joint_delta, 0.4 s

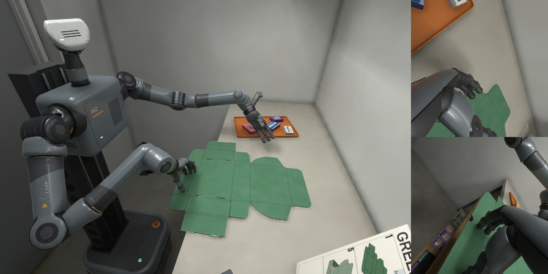R joints 12 40 -31 133 56 -71 -41, 447 -55 868, 31 6 -95, -3 100 5, 79, tips 17 -1 124, 28 94 125, 6 95 125, -17 95 121. L joints 46 40 -18 65 85 -60 93, 776 222 970, 31 -95 -6, -51 -21 83, 71, tips 17 -3 124, 28 -90 124, 6 -91 125, -17 -91 121. Torso joints 621. Base. Camera 678 -671 1483, -18 83 -53, 98 20 -3

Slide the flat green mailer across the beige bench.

R485498484483484524483501t500500500i500500500m500499500r500500500 L502459493439496533457501t500500499i500499500m500500500r500500500 B500500500
